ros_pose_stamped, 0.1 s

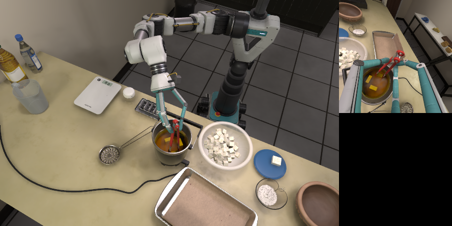R 789 -310 293, 66 38 -65, 49 -87 0, 11, tips 0 -26 198, 4 2 198, -3 3 199. Base. Camera 1233 -253 1040, -57 -9 -82, -20 98 3
pose: {position: {x: 0.7886, y: -0.3102, z: 0.2934}, orientation: {x: -0.878, y: -0.230, z: -0.406, w: 0.108}}
gripper: {position: 0.0106}
thumb: {thumb_x: 0.0000, thumb_y: -0.0264, thumb_z: 0.1983}
index: {index_x: 0.0037, index_y: 0.0023, index_z: 0.1980}
middle: {middle_x: -0.0034, middle_y: 0.0028, middle_z: 0.1991}
base: {forward: 0.0000, left: 0.0000, turn_left: 0.000}

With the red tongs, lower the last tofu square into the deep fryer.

pose: {position: {x: 0.7888, y: -0.3100, z: 0.2931}, orientation: {x: -0.878, y: -0.230, z: -0.406, w: 0.108}}
gripper: {position: 0.0222}
thumb: {thumb_x: 0.0000, thumb_y: -0.0094, thumb_z: 0.1943}
index: {index_x: -0.0163, index_y: -0.0097, index_z: 0.1880}
middle: {middle_x: 0.0186, middle_y: -0.0112, middle_z: 0.1871}
base: {forward: 0.0000, left: -0.0001, turn_left: 0.000}
